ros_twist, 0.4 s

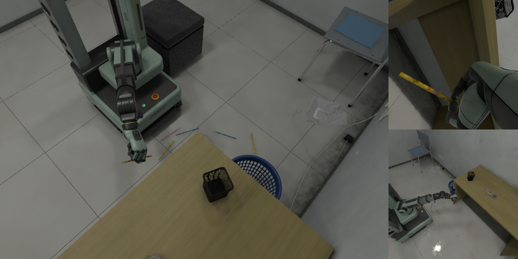R 619 -390 628, 16 -62 -77, 98 2 19, 0, tips 18 37 106, 19 54 108, 7 44 67, -10 42 59. Camera 1054 -527 1624, -32 37 -87, 72 69 3

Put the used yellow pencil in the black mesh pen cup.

twist: {linear: {x: 0.045, y: 0.111, z: 0.204}, angular: {x: -0.30, y: 0.03, z: 0.32}}
gripper: {position: 0.000}
thumb: {thumb_x: 0.000, thumb_y: 0.000, thumb_z: 0.000}
index: {index_x: 0.000, index_y: 0.000, index_z: 0.000}
middle: {middle_x: 0.000, middle_y: 0.000, middle_z: 0.000}
ring: {ring_x: 0.000, ring_y: 0.000, ring_z: 0.000}
